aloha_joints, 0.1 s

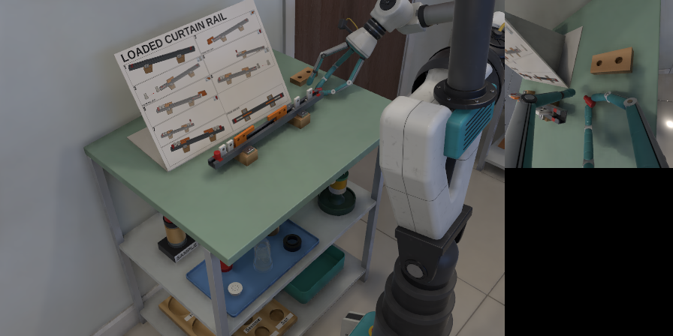R joints 110 94 -127 98 -46 47 -80, 521 -380 17, 39 59 -71, -39 -59 -71, 30, tips 0 -38 200, 12 6 200, -12 6 200. Torso joints 255. Camera -194 716 864, 50 -56 -66, -77 -64 -4
[1.925, 1.634, -2.211, 1.704, -0.795, 0.813, -1.393, 0.17, 0.000, -0.038, 0.200, 0.012, 0.006, 0.200, -0.012, 0.006, 0.200, 0.255]

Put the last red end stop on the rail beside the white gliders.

[1.934, 1.639, -2.186, 1.704, -0.810, 0.851, -1.331, 0.09, 0.000, -0.038, 0.200, 0.004, 0.005, 0.198, -0.003, 0.005, 0.198, 0.255]
